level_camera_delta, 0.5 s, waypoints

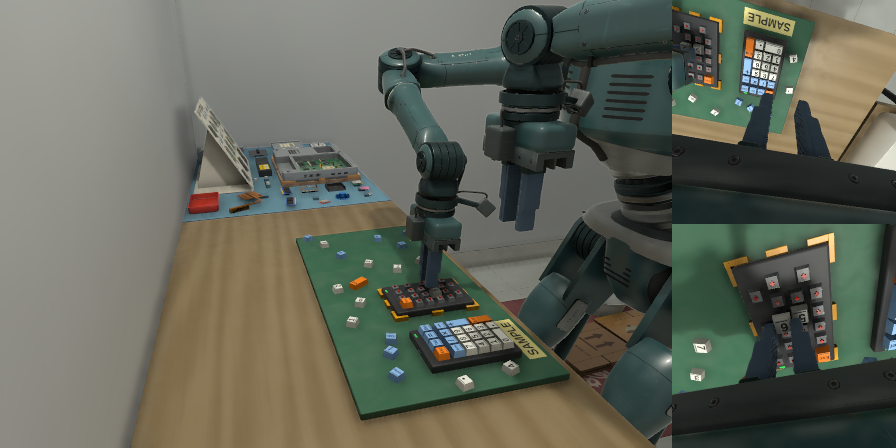R 151 393 726, -5 100 -1, 22 0 -98, 16. L 219 211 542, 0 100 0, 23 0 -97, 24. Base. Camera 447, -1 37 93, 100 3 0

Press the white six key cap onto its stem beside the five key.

R501504500500500499515 L500500500500500500500 B500500500
